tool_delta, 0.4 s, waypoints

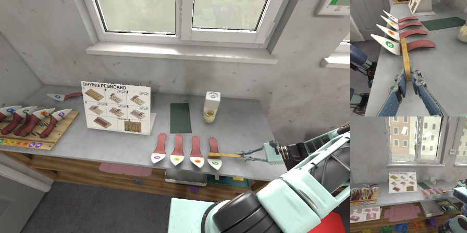R 358 732 351, -81 57 17, 8 -18 98, 13. Base. Head 6 49. Camera 762, 0 75 66, 100 0 0

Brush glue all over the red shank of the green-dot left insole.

R490499487500498500496 B500500500 E499500
